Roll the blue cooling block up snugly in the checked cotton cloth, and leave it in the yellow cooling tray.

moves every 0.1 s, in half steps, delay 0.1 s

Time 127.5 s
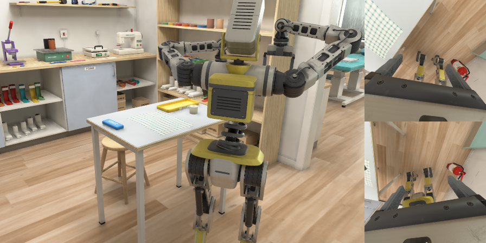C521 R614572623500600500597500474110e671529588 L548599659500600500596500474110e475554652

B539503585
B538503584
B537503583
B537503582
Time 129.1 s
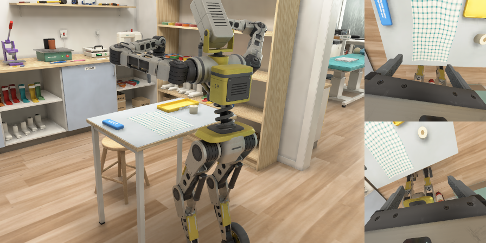C521 R539572696500600500584500554110e609529711 L469599672500600500584500554110e426554615

B515500533
B513500528
B511500524
B508500519
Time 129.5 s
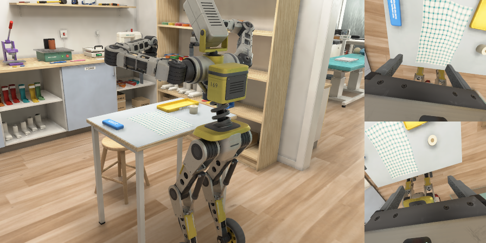C521 R527572700500600500578500562110e595529723 L459599669500600500578500562110e423554607

B506500513
L502500501 B504500507
hold
hold
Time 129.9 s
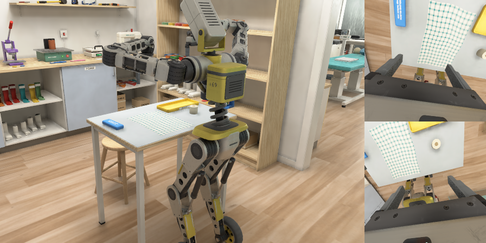C521 R522572702500600500575500566110e588529727 L455599668500600500575500566110e422554604

hold
hold
hold
R502512501500508500500 L491510500
